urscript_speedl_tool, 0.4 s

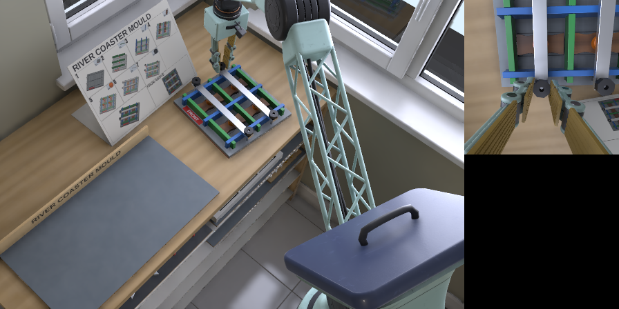R 90 1404 1320, 0 100 0, -85 0 -53, 28. Camera 2289, 8 83 56, 100 -9 0

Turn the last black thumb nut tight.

speedl(in_tool([-0.002, 0.001, 0.001, 0.00, 0.00, 0.02]), a=5)
rq_move(192)
